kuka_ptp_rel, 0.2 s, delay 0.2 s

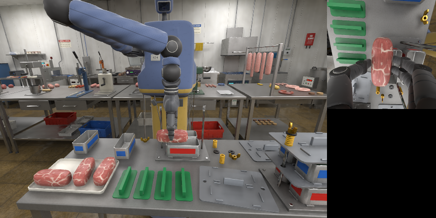R joints 103 10 -110 115 -69 4 9, 587 94 152, 0 0 -100, -100 -8 0, 50, tips 0 -36 176, 15 36 178, -15 36 178. Torso joints 794. Base. Camera 1257 167 485, -94 -15 -31, -15 99 -2

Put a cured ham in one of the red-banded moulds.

PTP_REL {A1 -0.99, A2 -1.47, A3 -0.06, A4 -0.03, A5 0.05, A6 -1.04, A7 1.42}
GRIP(35.4)
